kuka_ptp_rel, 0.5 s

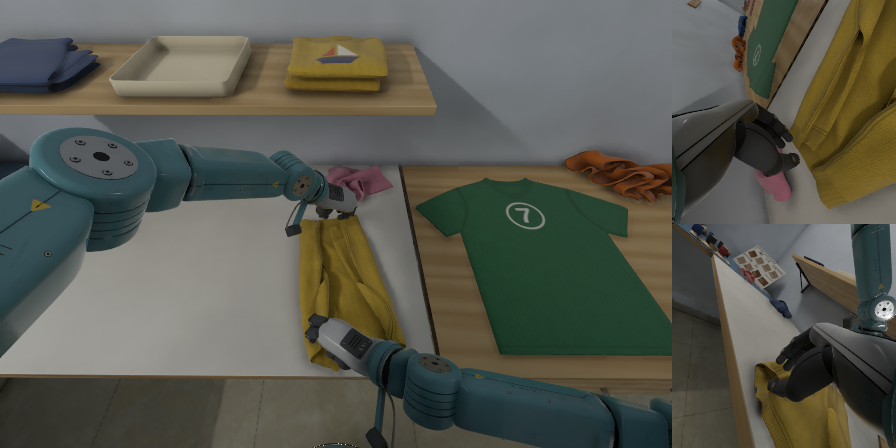R joints 26 35 -78 116 -17 -36 52, 327 23 31, 27 32 -91, 59 69 42, 26, tips 15 26 124, 21 68 125, 4 67 125. L joints 88 4 -124 53 -75 19 139, 619 6 63, 40 16 -90, -19 98 9, 20, tips 15 -30 124, 21 -64 125, 4 -64 125. Torso joints 352. Base. Head 0 50. Camera 130 0 604, 65 0 -76, 0 -100 0

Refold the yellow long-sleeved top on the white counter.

R: PTP_REL {A1 -0.43, A2 1.99, A3 0.20, A4 1.65, A5 -0.48, A6 1.27, A7 0.12}
R: GRIP(38.1)
R: SET_thumb({thumb_x 0.3, thumb_y -4.6, thumb_z 0.3})
R: SET_index({index_x 0.3, index_y 5.1, index_z 0.1})
R: SET_middle({middle_x 0.1, middle_y 5.6, middle_z 0.2})
L: PTP_REL {A1 2.04, A2 4.90, A3 0.35, A4 7.60, A5 -4.15, A6 -2.24, A7 5.76}
L: GRIP(36.9)
L: SET_thumb({thumb_x 0.0, thumb_y 9.1, thumb_z 0.0})
L: SET_index({index_x 0.0, index_y -9.1, index_z 0.0})
L: SET_middle({middle_x 0.0, middle_y -9.1, middle_z 0.0})
